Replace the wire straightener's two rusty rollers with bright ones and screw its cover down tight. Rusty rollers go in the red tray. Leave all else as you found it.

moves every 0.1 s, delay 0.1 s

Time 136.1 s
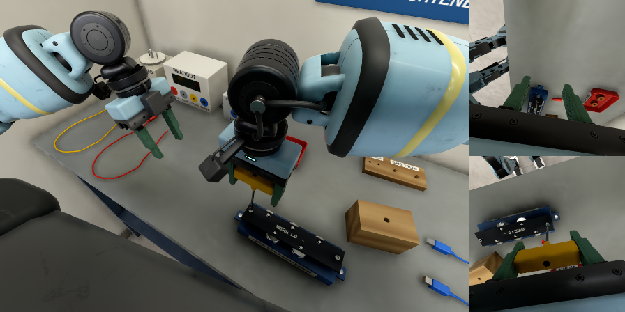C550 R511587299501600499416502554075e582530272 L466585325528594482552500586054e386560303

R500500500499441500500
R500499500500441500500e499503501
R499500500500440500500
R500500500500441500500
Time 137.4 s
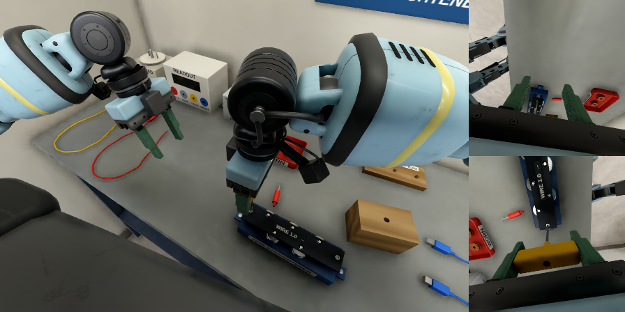C550 R511588299501600501453502412075e582536273 L466585325528594482552500586054e386560303

R501503500500550500500e498494500
R501503500500559500500
R501503500500560500500
R501503500500560500500
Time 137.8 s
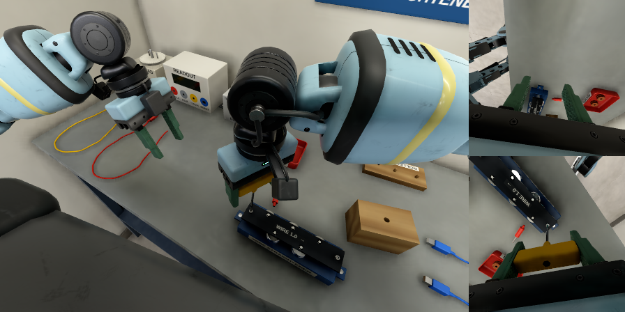C550 R511588299502600500408502462075e582534273 L466585325528594482552500586054e386560303

R500503500500561500500
R500503499500561500500
R500503499500560500500e500493499
R500503500500559500500
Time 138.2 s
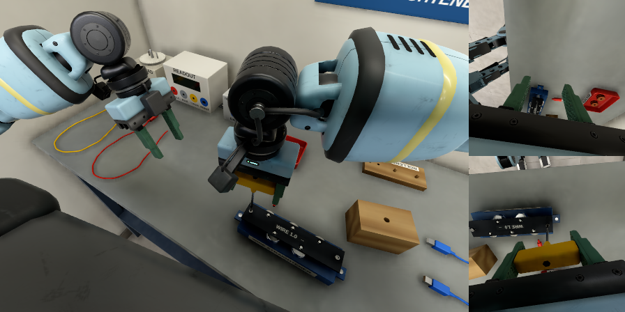C550 R511588299501600499408502539075e582532272 L466585325528594482552500586054e386560303

R500503500500560500500
R500503500500561500500
R500503500500560500500
R500503500500560500500e501492498
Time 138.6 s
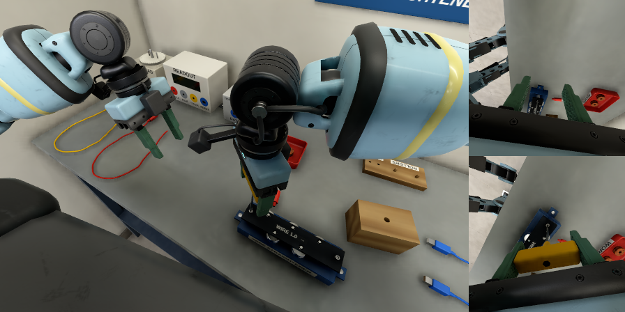C550 R511588299500600498471502596075e582529272 L466585325528594482552500586054e386560303

R500503500500561500500
R500503500500561500500
R500503500500560499500
R500503500500560499500e497488498
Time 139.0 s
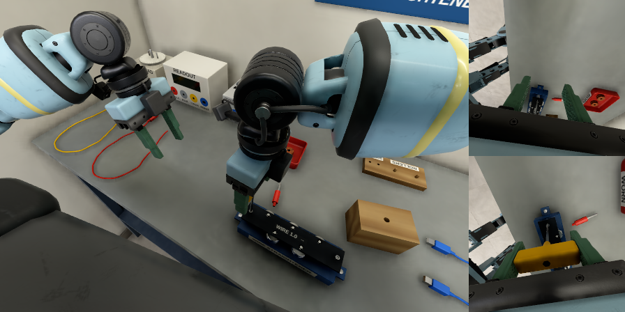C550 R511588299498600499565502576075e583526271 L466585325528594482552500586054e386560303

R500503500500560499500
R500503500500560499500
R500503500500560499500
R500504500500561499500e494485497
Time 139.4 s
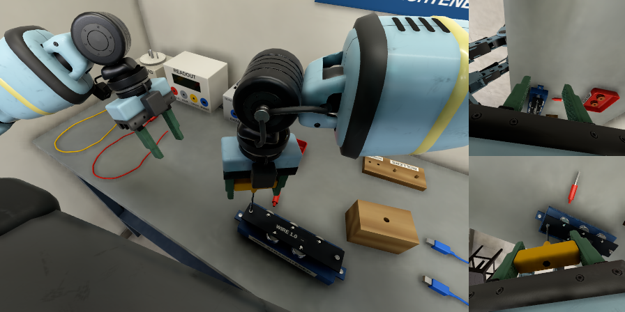C550 R511589299498600501600502497075e582521270 L466585325528594482552500586054e386560303

R501504500500560499500
R501504500500560499500
R501504500500560499500
R501504500500561499500
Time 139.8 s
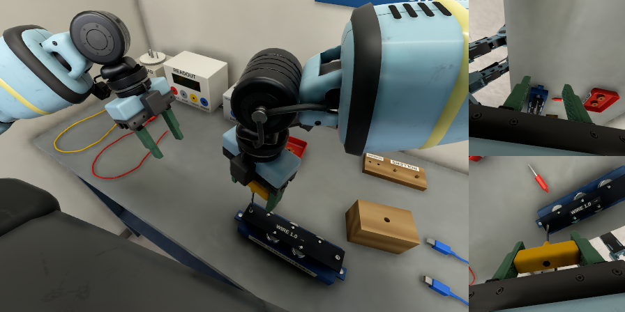C550 R510588299499600502560502420075e580515269 L466585325528594482552500586054e386560303

R502503500500556499500
R502499500500536499500
R501495500500509499500
R501494500500478499500
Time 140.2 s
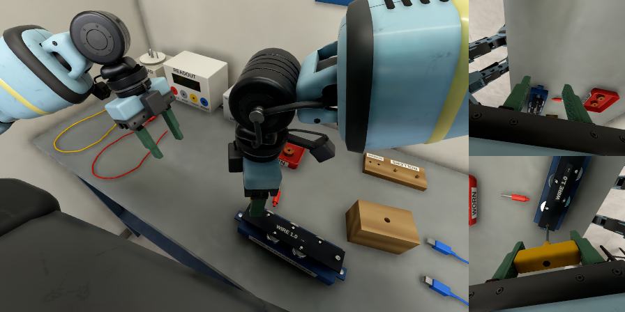C550 R511588299500600502501502400075e577510267 L466585325528594482552500586054e386560303

R501495500500454499500
R500499500500443500500
R499500500500441501500e508513503
R499501499500441500500
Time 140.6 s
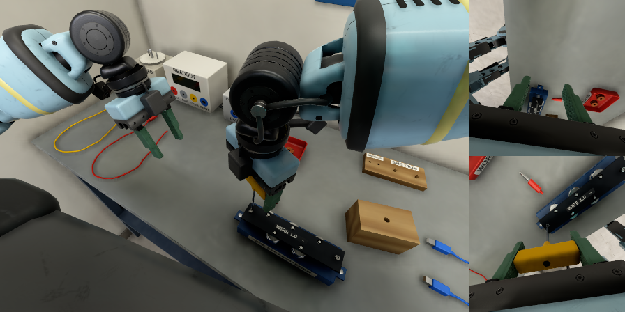C550 R511586299500600502564502423075e579514268 L466585325528594482552500586054e386560303

R499500499500440500500
R500500499499440500500
R500500500500441500500
R500500500500441500500
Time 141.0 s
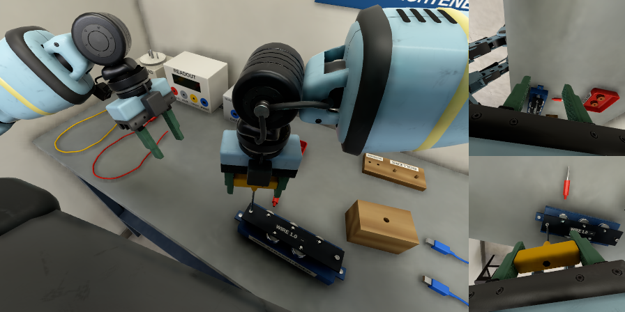C550 R511587299499600501599501490075e582520270 L466585325528594482552500586054e386560303

R500500500500440500500e501508502
R500500500500440500500
R500499500500440501500
R500499500500441500500
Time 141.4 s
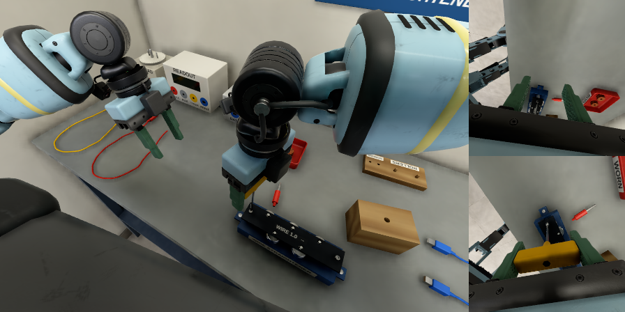C550 R511586298499600499562501578075e582524270 L466585325528594482552500586054e386560303

R501501500500441500500
R500500500499441500500
R500500500499440500500e498507502
R500500500500440500500
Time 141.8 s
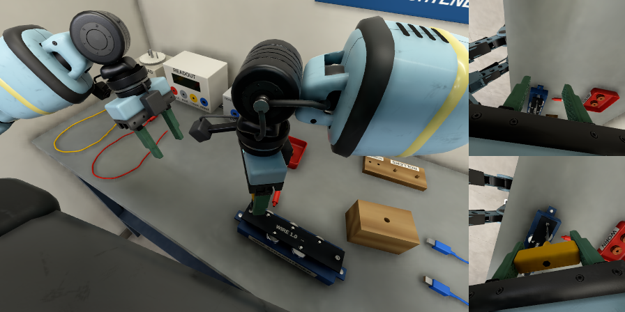C550 R511586299500600498478502598075e583529271 L466585325528594482552500586054e386560303

R500500500500441500500
R500500500500441500500
R500500501500441500500e499504501
R500500500500441500500
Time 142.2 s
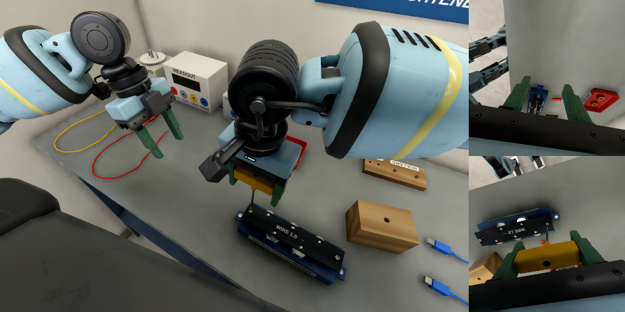C550 R511587299501600499410502545075e582532272 L466585325528594482552500586054e386560303

R500499500500440500500
R500500500500440500500
R500500501500441500500
R500501501500441500500e501502500
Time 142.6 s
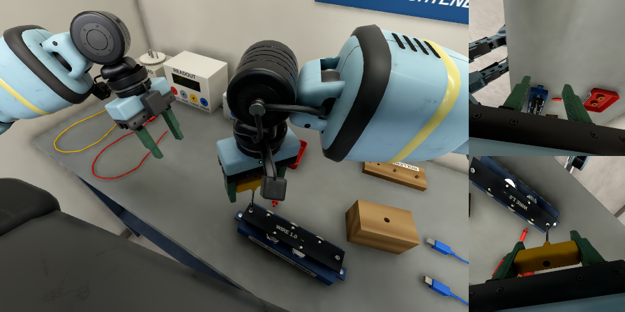C550 R511587299502600500409502458075e582534272 L466585325528594482552500586054e386560303

R499501500500445500500
R499501500500465500500
R500502500500487500500
R500505500
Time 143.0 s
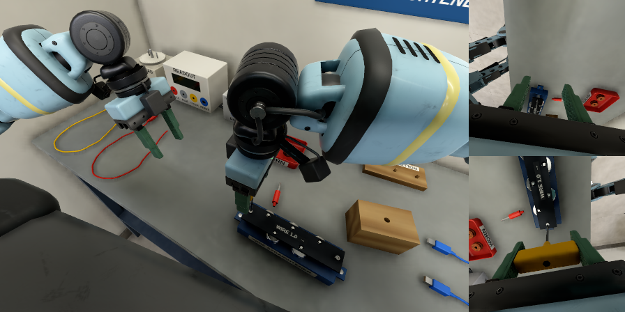C550 R511587299501600501452502412075e582535273 L466585325528594482552500586054e386560303

R500506500
R500505500
hold
hold
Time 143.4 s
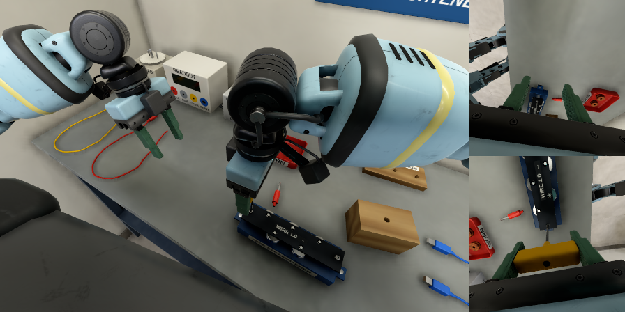C550 R511588299501600501453502412075e582536273 L466585325528594482552500586054e386560303

R501503500500525500500
R501503500500550500500
R501503500500559500500
R500503500500560500500
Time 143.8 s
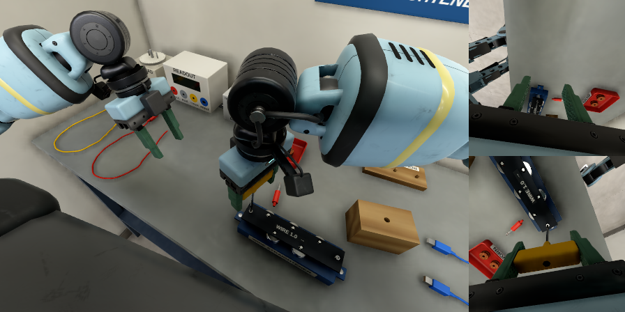C550 R511588299502600501418502442075e582536273 L466585325528594482552500586054e386560303

R500503500500560500500e498495500
R500503500500560500500
R500503500500560500500
R500503500500560500500
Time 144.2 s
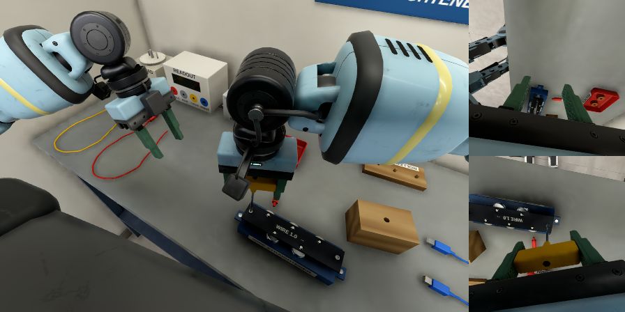C550 R511589299502600499404502527075e582534273 L466585325528594482552500586054e386560303

R500503499500560500500
R500503499500560500500e503494498
R500503499500561500500
R500503500500561500500
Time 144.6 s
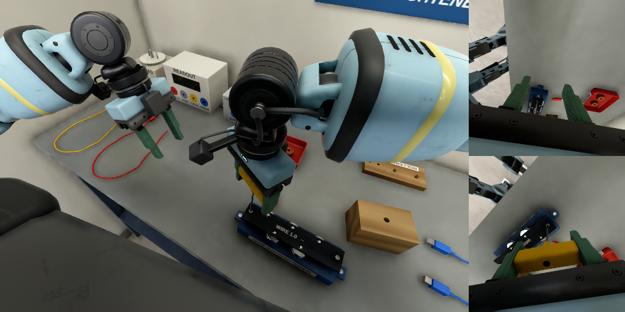C550 R511589299500600498461502592075e582532272 L466585325528594482552500586054e386560303

R500503500500560500500
R500503500500560500500e502492498
R500503500500560500500
R500503500500561500500
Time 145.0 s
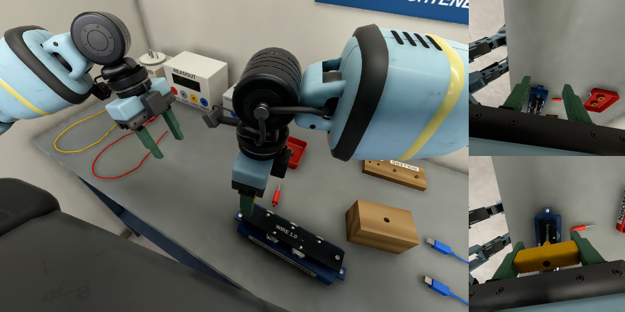C550 R511589299498600499546502589075e583529272 L466585325528594482552500586054e386560303

R500503500500561499500
R500503500500560499500
R500503500500560499500
R500503500500560499500e497488498
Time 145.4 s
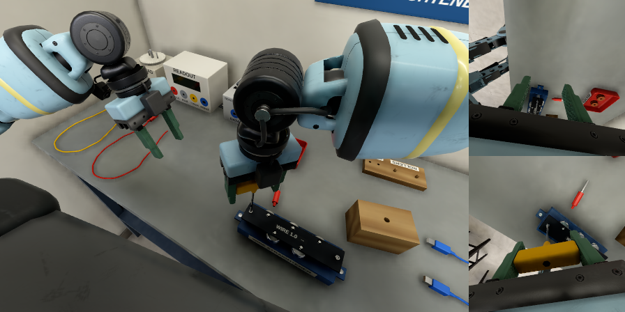C550 R511588299498600500598502519075e583526271 L466585325528594482552500586054e386560303

R500503500500560499500
R501503500500560499500
R501503501500560499500
R501503500500560499500
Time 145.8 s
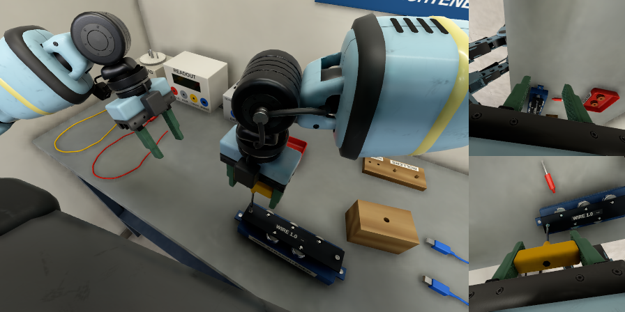C550 R511589299499600501577502436075e582521270 L466585325528594482552500586054e386560303

R501503500500561499500e493485497
R501503500500557499500
R501499500500536499500
R501494500500509499500
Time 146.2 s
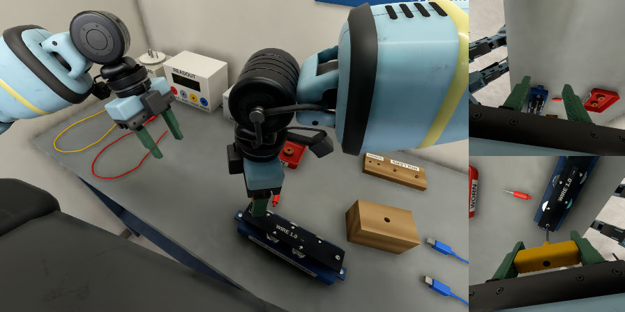C550 R511588299500600502505502400075e579515269 L466585325528594482552500586054e386560303

R501494500500478500500
R500497500500453500500
R500500499500443500500
R499500500500441500500
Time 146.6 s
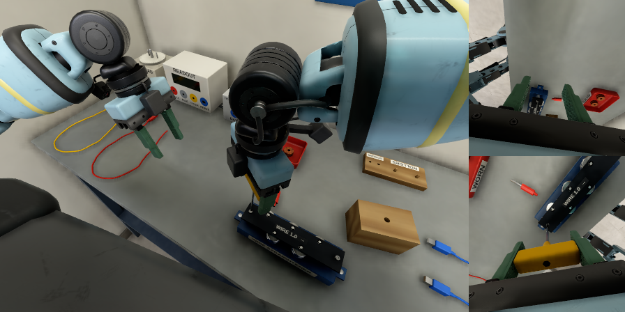C550 R511587299500600502535502406075e580516269 L466585325528594482552500586054e386560303

R500500500500441500500
R500500499500441500500
R500500499500440500500e502509502
R500500500500440500500 Le498497499
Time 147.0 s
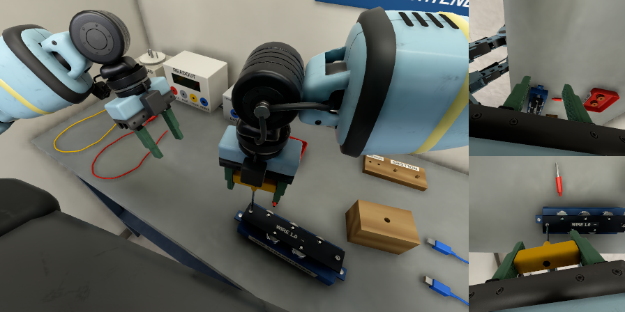C550 R511587298499600501598501479075e582522270 L466585325528594482552500586054e386560303

R500499500500441500500
R500499500500441501500
R500501499499441500500
R500500500500441500500
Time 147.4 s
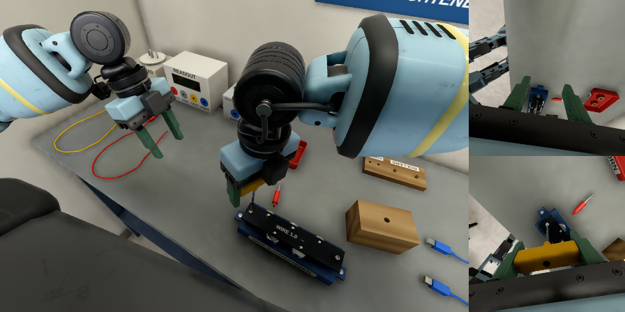C550 R511587299498600500578502563075e583526271 L466585325528594482552500586054e386559303

R500500500500440500500
R500500500500440500500
R500500500500441500500e499504501
R500499500500441500500
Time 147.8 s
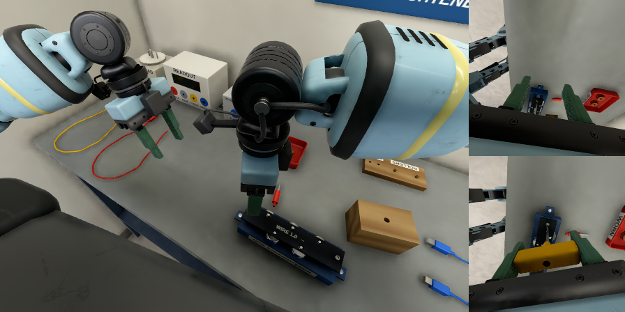C550 R511587298499600498500502600075e583531272 L466585325528594482552500586054e386559303

R500499500500441500500
R500501501500441500500
R501501501500440500500
R500500500500440500500
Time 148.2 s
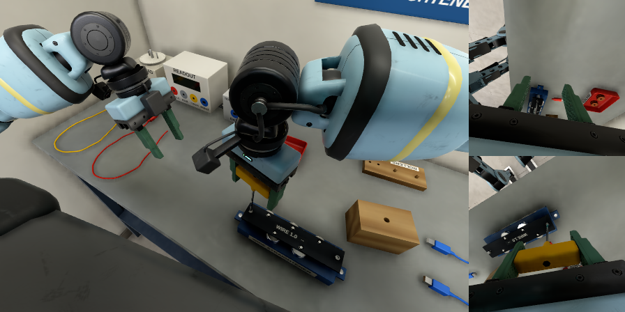C550 R511587299501600499430501571075e583533272 L466585325528594482552500586054e386559303

R500499500500440500500
R500500500500441500500e498502501
R500500501500441500500
R500500501500441500500
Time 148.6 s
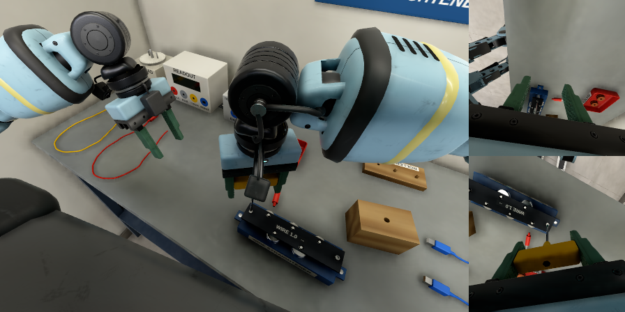C550 R511587299501600500401501490075e582535273 L466585325528594482552500586054e386559303

R499500500500440500500
R499501500500444499500
R500502500500465499500
R500502500500488500500
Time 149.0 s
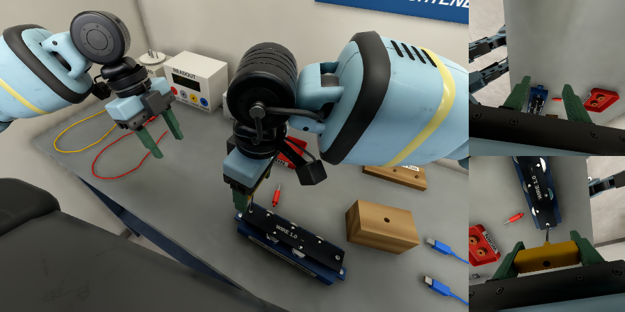C550 R511587299502600501443502418075e582537273 L466585325528594482552500586054e386559303

R500504500
R500506500500500500500
R500505500
hold
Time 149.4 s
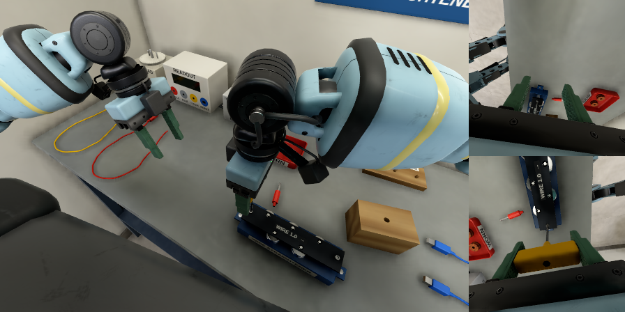C550 R511589299502600501453502412075e582538273 L466585325528594482552500586054e386559303

hold
R501503500500525500500
R501503500500549500500e502496499
R501503500500559500500
R501503500500560500500
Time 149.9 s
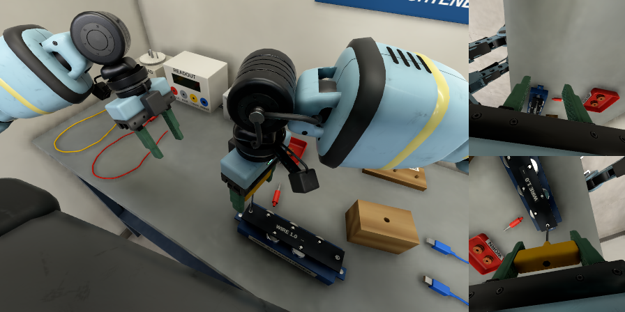C550 R511589299502600501425502433075e582537273 L466585325528594482552500586054e386559303

R500503500500560500500
R500503500500560500500
R500503499500560500500
R500503499500561500500
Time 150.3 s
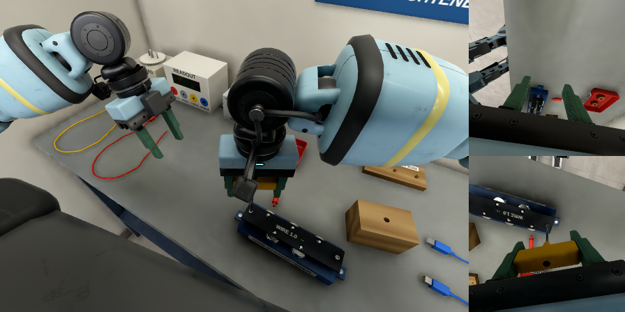C550 R511589299502600499401502516075e582536273 L466585325528594482552500586054e386559303

R500503499500560500500e501494499
R500503500500560500500
R500503500500561500500
R500503500500560500500
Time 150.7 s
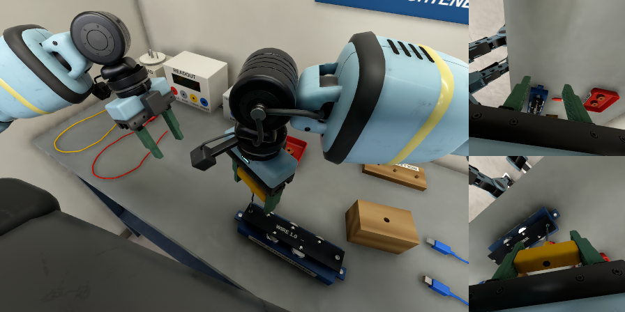C550 R511589299500600498450502587075e583534272 L466585325528594482552500586054e386559303

R500503500500560500500
R500503500500560500500
R500503500500559500500
R500503500500558500500e502492498
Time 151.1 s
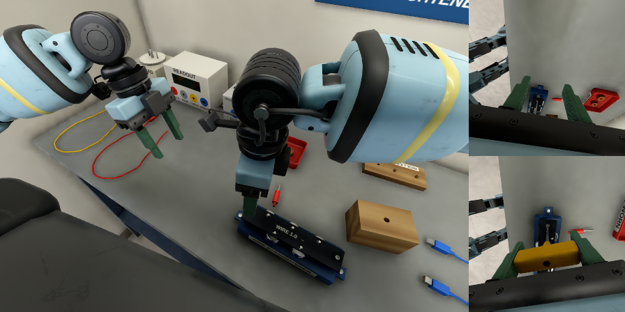C550 R511589299499600498525502597075e583533272 L466585325528594482552500586054e386559303

R500503500500558500500
R499503500500558499500
R500503500500558499500
R500503500500559499500
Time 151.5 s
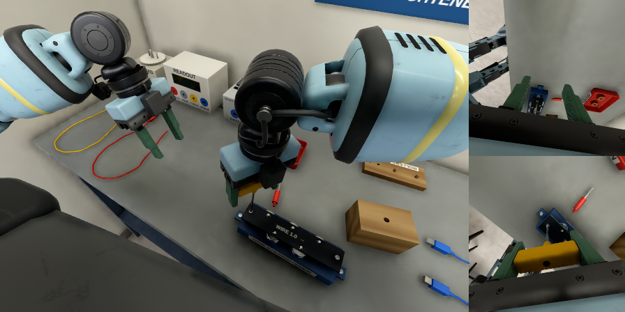C550 R511589299498600500590502543075e583529271 L466585325528594482552500586054e386560303

R500503500500560500500
R500503501500561500500e496489499
R501503501500560499500
R501503500500560499500
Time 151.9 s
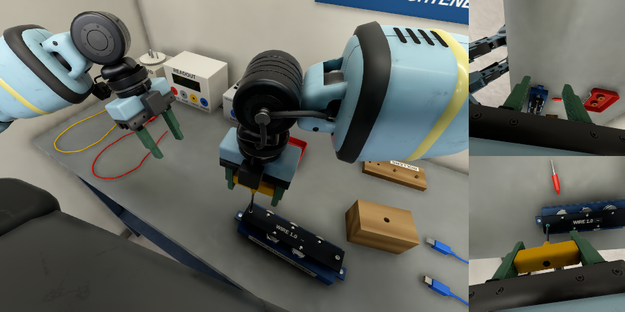C550 R511589299498600501586502449075e583525271 L466585325528594482552500586054e386559303

R501503500500560499500
R501503500500559499500
R501500500500540499500
R501495500
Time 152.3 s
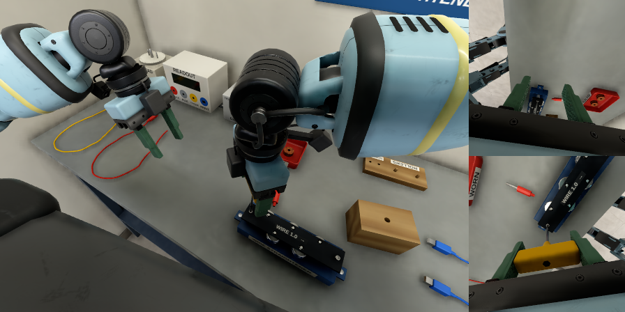C550 R511588299500600502525502403075e581520270 L466585325528594482552500586054e386559303

R501493500500484499500
R500493500500457500500
R500499499500444500500
R500501500500441500500
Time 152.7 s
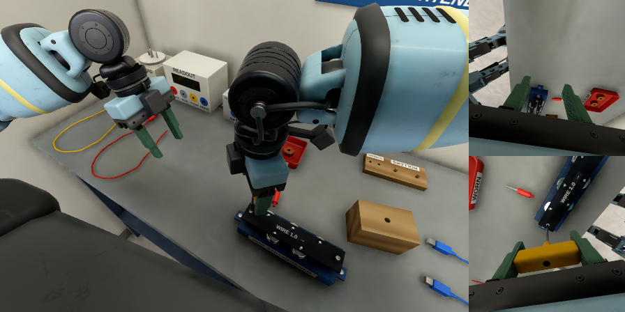C550 R511586299500600502532502405075e581521270 L466584325528594482552500586054e386559303

R500500500500441500500e503508501
R499499499500441500500
R499500499500441500500
R500501499500440500500
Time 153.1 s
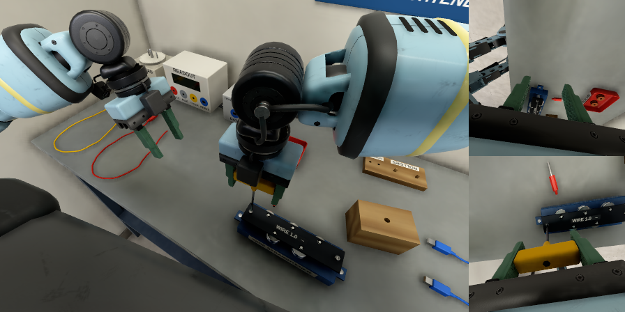C550 R511587299499600501593501464075e583525271 L466585325528594482552500586054e386559303

R500500500500442500500
R500500500500443500500
R500499500500443500500
R501500500500442500500e500506501
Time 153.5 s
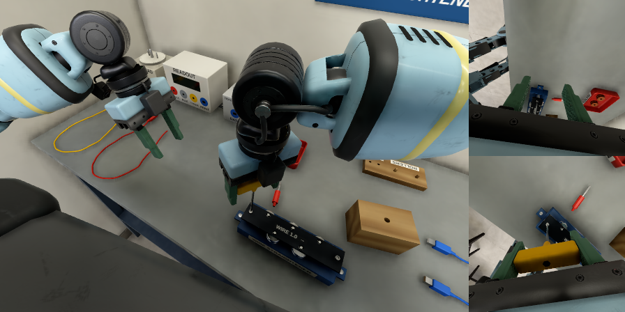C550 R511587298498600500587501549075e583530271 L466585325528594482552500586054e386559303

R500500500499441500500
R500500500499440500500
R500500500500440500500
R500500500500441500500e498503501
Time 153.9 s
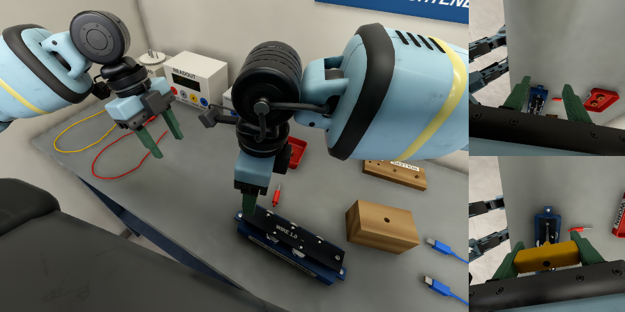C550 R511587298499600498528502596075e583533272 L466585325528594482552500586054e386559303

R500500500500441500500
R501500501500441500500
R501500500500441500500
R500499500500441500500
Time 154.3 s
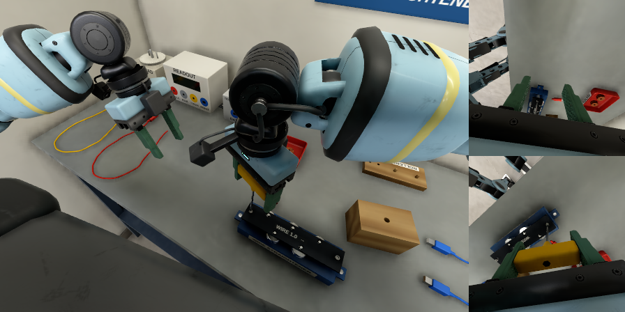C550 R511587299501600499434502575075e583535272 L466585325528594482552500586054e386559303

R499499501500440500500
R500500501499440500500
R500501500499441500500e500501500
R500500500500441500500
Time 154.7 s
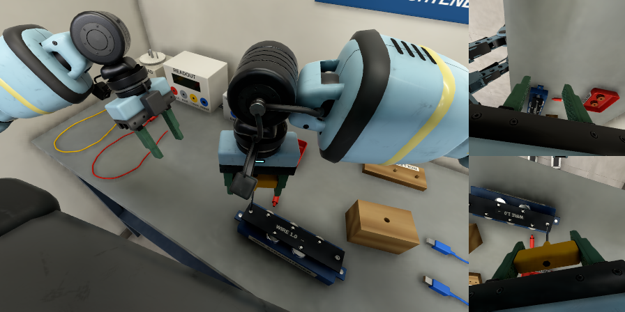C550 R511587299502600499400502496075e582537273 L466585325528594482552500586054e386559303

R500500500501441500500
R499501500500441500500
R499501500500458500500
R500502500500483500500
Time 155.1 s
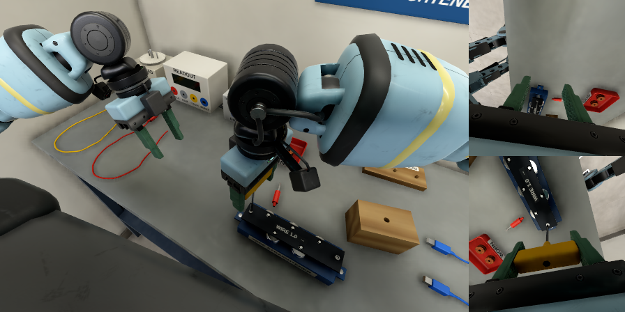C550 R511587299501600501440502420075e582538273 L466585325528594482552500586054e386559303

R500504500500497500500
R500506500
R500505500500500500500
hold
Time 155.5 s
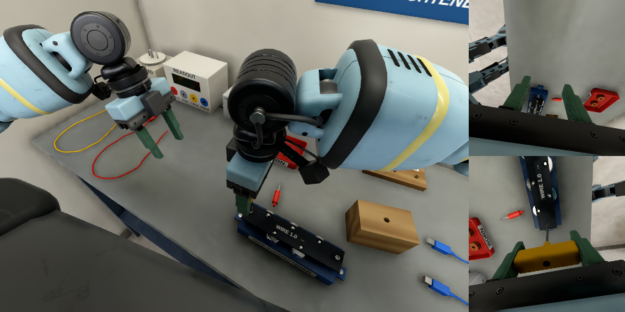C550 R511589299501600501453502412075e582539273 L466585325528594482552500586054e386559303

hold
R500503500500523500500
R501504500500546500500
R501504500500555500500
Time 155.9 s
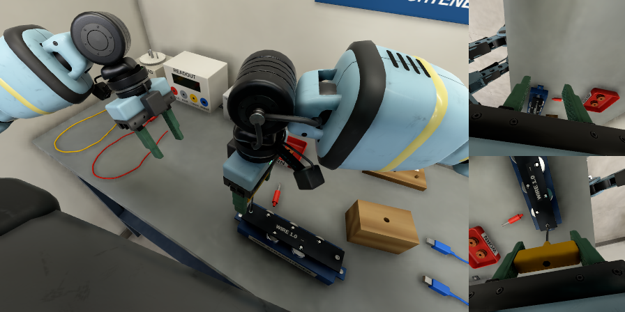C550 R511589299502600501435502424075e582539273 L466585325528594482552500586054e386559303

R501504500500556500500
R500504500500555500500e500497500
R500504500500556500500e500496500
R500504500500556500500
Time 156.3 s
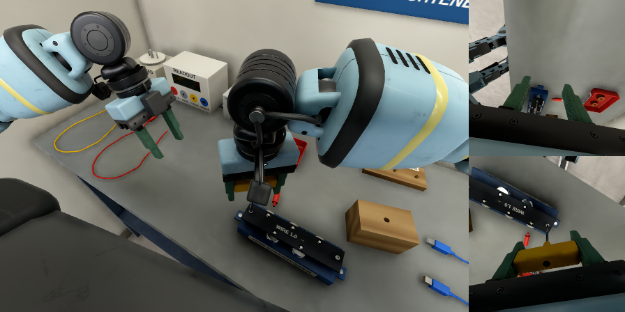C550 R511589299502600500400502496075e582538273 L466585325528594482552500586054e386559303

R500504500500556500500
R500504500500557500500
R500504499500555501500
R500504500500542501500
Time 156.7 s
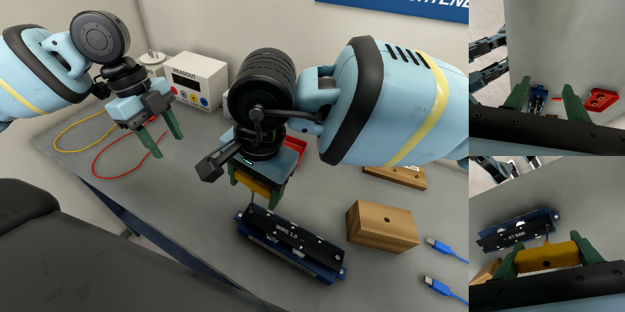C550 R511589299501600499422502562075e582537273 L466585325528594482552500586054e386559303

R500504500500528500500
R500504500500522500500
R500504500500521500500
R500504500500520500500
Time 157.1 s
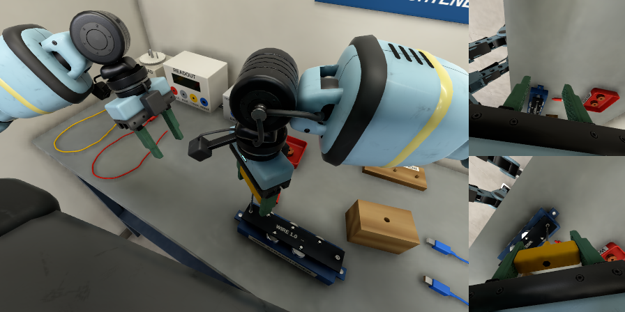C550 R511589299500600499463501593075e583537273 L466585325528594482552500586054e386559303

R500504500500522500500
R500504500500534500500e502497499
R500504500500548501500e501495499
R500504500500555501500
